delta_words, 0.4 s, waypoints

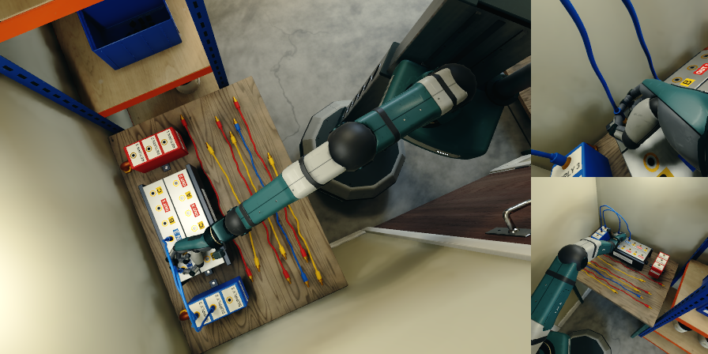R -246 913 -161, -29 37 -88, -93 9 35, 0, tips 17 36 105, 19 58 109, 7 45 63. Base. Camera 1032, -1 99 12, 100 1 0

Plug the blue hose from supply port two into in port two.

R right 3 down 10 away 2 tipright 1 close 1t504523484i505476480m500500500 B500500500
